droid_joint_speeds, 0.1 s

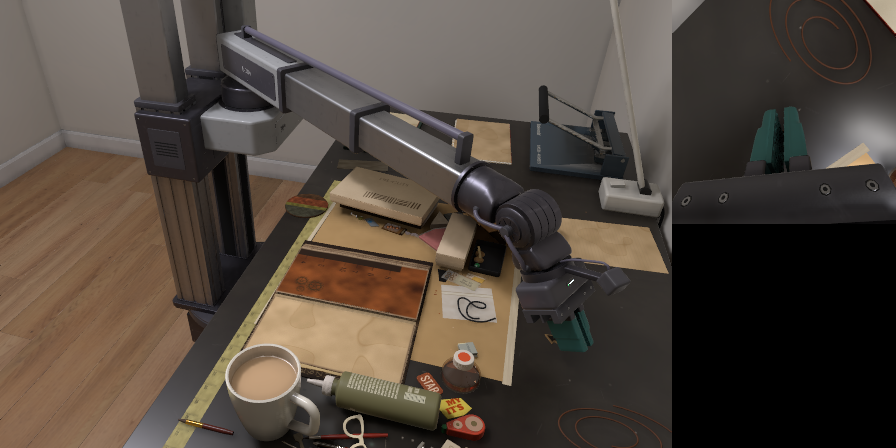R joints 40 229 229 6 -55 170, 802 -601 57, 49 -30 -82, -51 -86 0, 6. Torso joints 497. Base. Camera 638 -1207 617, -24 79 -56, 96 29 0

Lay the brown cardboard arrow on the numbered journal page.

[0.00, -0.003, -0.003, 0.01, 0.06, -0.01, 1.00, 0.087, 0.000, 0.000, 0.00]
